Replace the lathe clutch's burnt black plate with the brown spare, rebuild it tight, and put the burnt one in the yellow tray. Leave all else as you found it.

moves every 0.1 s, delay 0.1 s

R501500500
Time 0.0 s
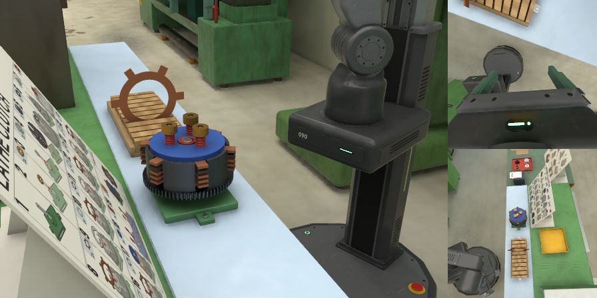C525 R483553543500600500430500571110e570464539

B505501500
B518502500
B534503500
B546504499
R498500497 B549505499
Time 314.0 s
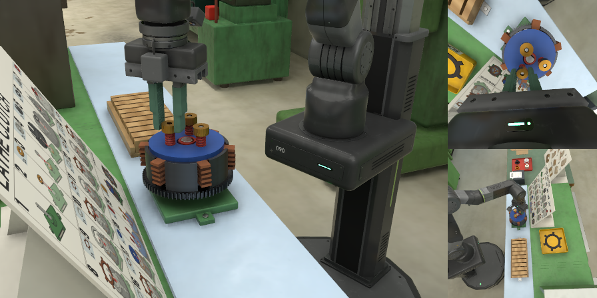C525 R482573419500600500593500464030e541475479

hold
hold
hold
R501500501
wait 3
R501499501500475500500
R501499501500450500500
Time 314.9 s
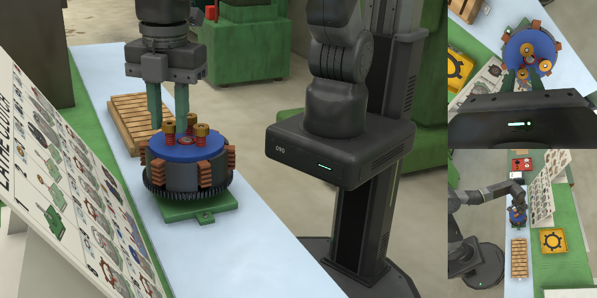C525 R482573420500600500595500468031e541475479

R500499501500440500500
R500499501500440500500
R500499501500440500500
R501499501499440500500
R501500501499439500500
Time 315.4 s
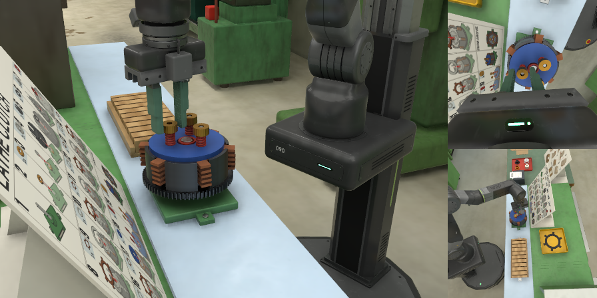C525 R482573420500600500572500570031e541475479

R500500501500439500500
R500499501500440500500
R501499501500440500500
R501499501500439500500
R501499500500439501500
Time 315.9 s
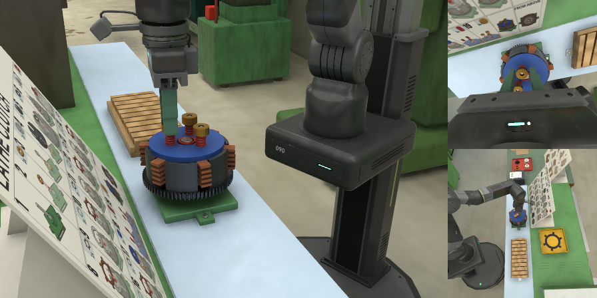C525 R482573420500600500468500595031e541475479

R500499501500440501500
R500499501500440500500
R500500501500440500500
R501500501500439500500
R501499501500439500500
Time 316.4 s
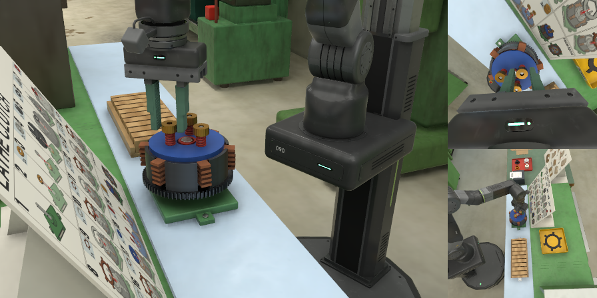C525 R482573420500600500401500513031e541475479

R501499501500440500500
R500499501500440501500
R500499501500439501500
R501499501500439500500
R501500501500440500500
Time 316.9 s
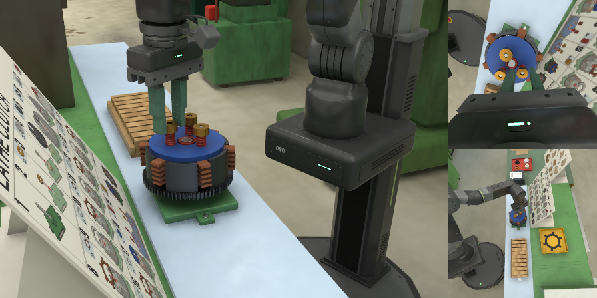C525 R482573420500600500446500416031e541475479

R500500501500440500500
R500499501500439500500
R500499500500439500500
R501499500499444500486
R501499501499465500500
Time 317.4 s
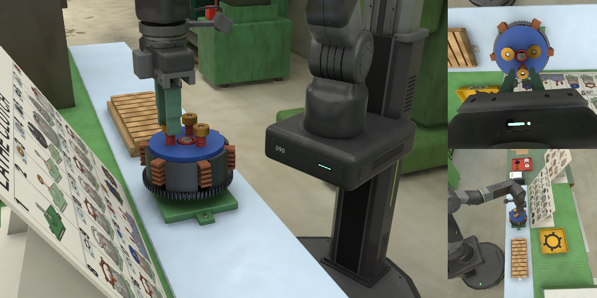C525 R482573420500600500552500414031e541475479

R500499502500487500500
hold
hold
hold
R500500501500504500492
R500500501500525500500
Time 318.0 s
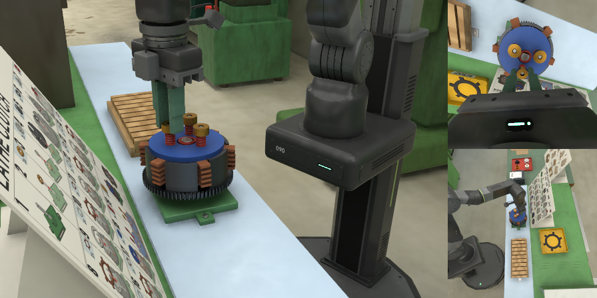C525 R482573420500600500568500427024e541475479

R500500501500548500500
R500500501500558500500
R500500501500560500500
R500500501500561500500
R500500501500561500500
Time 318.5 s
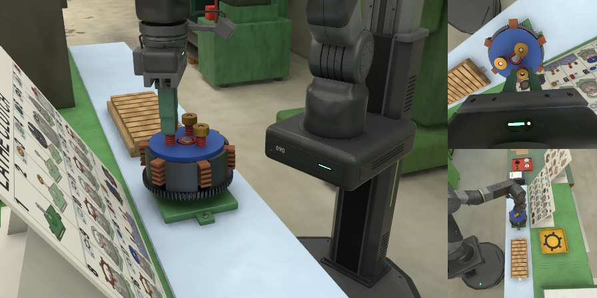C525 R482573419500600500484500401024e541475479

R500500501500560500500
R500500501500560500500
R500500502500560500500
R500500502500561500500
R500500502500561500500
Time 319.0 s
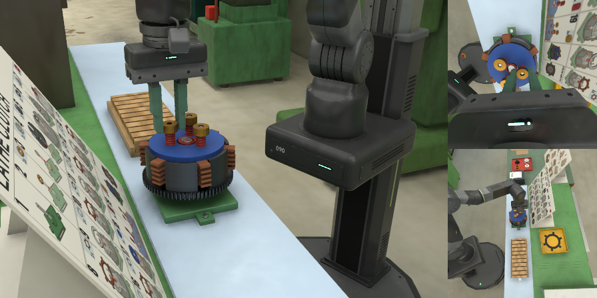C525 R482573419500600500404500471024e541475479

R500500502500561500500
R501500502500560500500
R501500502500560500500
R501500502500561500500
R501500501500561500500
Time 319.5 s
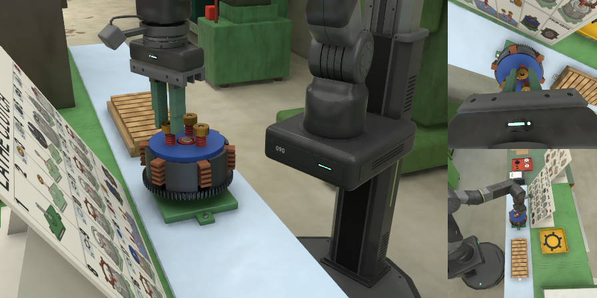C525 R482573419500600500425500566024e541475479

R501500501500560500500
R501500501500560500500
R501500501500561500500
R501500501499561500500
R501500501499560500500
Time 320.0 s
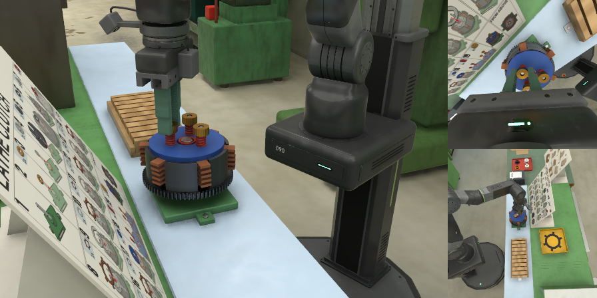C525 R482573420500600500527500596024e541475479

R501500501500560500500
R500500501500561500500
R500500501499561500500
R500500501499560500500
R501500501500555500510
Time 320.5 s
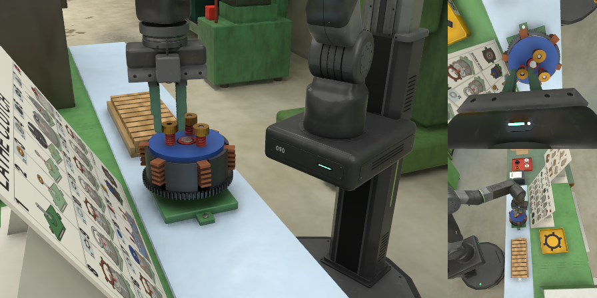C525 R482574420500600500598500517024e541475479

R501500501500535500507
R500500501500514500500
hold
hold
hold
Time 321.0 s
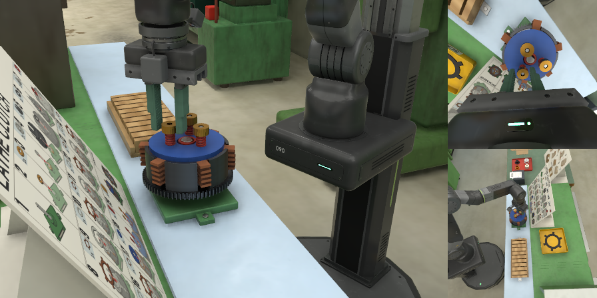C525 R482574420500600500593500464031e541475479

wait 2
R501499501500475500500
R501499501500450500500
R501499501500441500500
R500499500500440500500
R500499500499439500500
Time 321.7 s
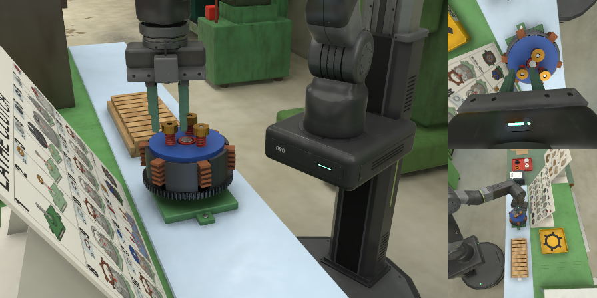C525 R482574420500600500599500510031e541475479

R501499501499439500500
R501499502500440500500
R500500501500440500500
R500500500500440500500
R501499501500439500500
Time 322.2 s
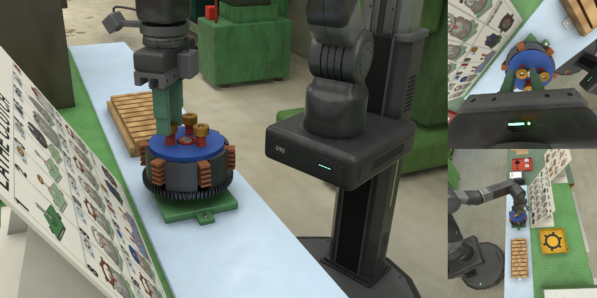C525 R482574420500600500524500597031e541475479

R501499501500439501500
R500499501500440500500
R500499501500440500500
R501500501500439500500
R501500501500439500500
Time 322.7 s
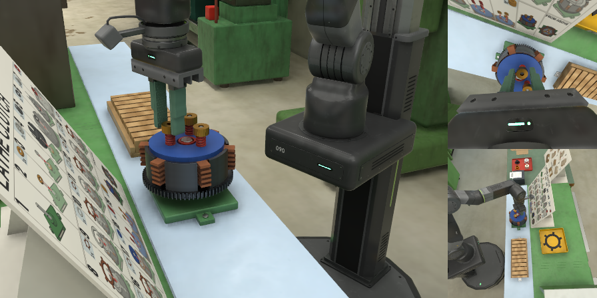C525 R482574420500600500423500564031e541475479

R501499501500440500500
R500499501500440500500
R500499501500440501500
R500499501500439501500
R501499501500439500500
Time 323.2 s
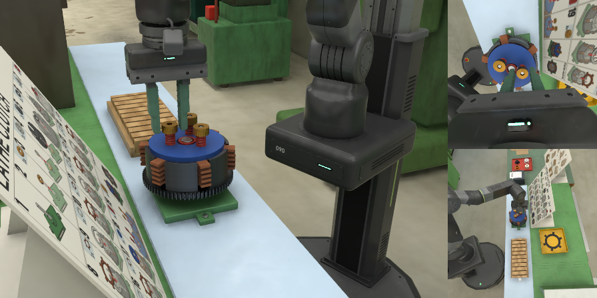C525 R482574420500600500405500469031e541475479

R501499501500440500500
R500500501500440500500
R500500501500439500500
R501499501500439500500
R501499501500440500500
